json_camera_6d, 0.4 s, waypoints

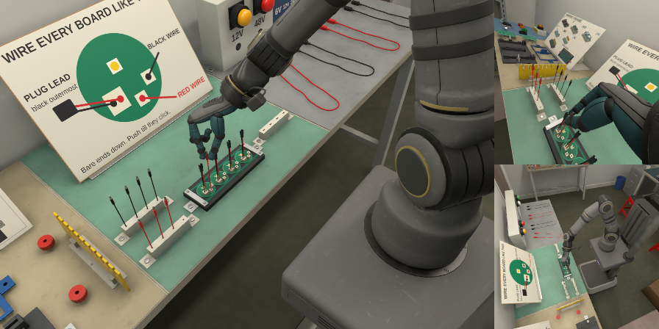R -78 -20 725, -5 91 41, -99 -10 11, 0, tips 13 29 105, 14 44 106, 5 37 58. Base. Camera 635, -4 -68 -73
{"arm": {"position": [-0.078, -0.020, 0.725], "rotation": [-0.140, 0.405, -0.904, -0.989, -0.104, 0.107], "gripper": 0.000, "thumb": [0.013, 0.029, 0.105], "index": [0.014, 0.044, 0.106], "middle": [0.005, 0.037, 0.058]}, "base": [0.000, 0.000, 0.000]}

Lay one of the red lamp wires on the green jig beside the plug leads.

{"arm": {"position": [-0.078, -0.020, 0.725], "rotation": [-0.140, 0.405, -0.903, -0.989, -0.104, 0.107], "gripper": 0.015, "thumb": [0.013, 0.020, 0.105], "index": [0.012, 0.061, 0.105], "middle": [0.005, 0.037, 0.061]}, "base": [0.000, 0.000, 0.000]}
